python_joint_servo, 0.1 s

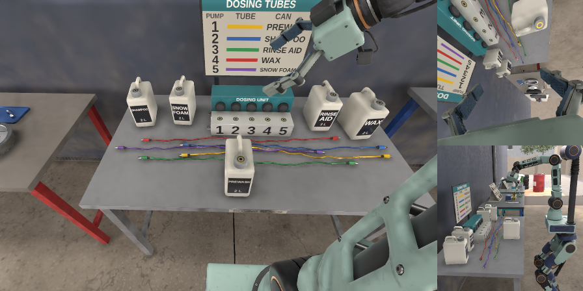R joints -11 -3 -33 105 45 77 63, 458 30 1208, 32 63 -71, -95 19 -26, 138. Torso joints 316. Base. Camera -2 137 1450, 66 2 -75, 3 -100 0
arm.servo_j([-0.186, -0.046, -0.569, 1.835, 0.778, 1.346, 1.093])
arm.gripper.move(0.138)
torso.move(0.316)
base.move(0.000, 0.000, 0.000)

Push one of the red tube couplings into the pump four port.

arm.servo_j([-0.265, 0.101, -0.478, 1.709, 0.761, 1.293, 1.224])
